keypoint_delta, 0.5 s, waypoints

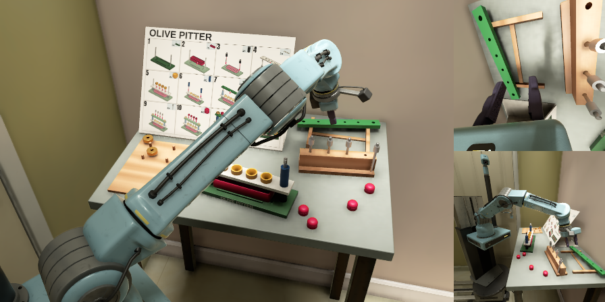R 260 636 939, 30 94 15, -15 21 -97, 41. Base. Camera 736, -2 62 79, 100 3 0

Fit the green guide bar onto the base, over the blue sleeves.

R501551559509489514517496514 B500500500
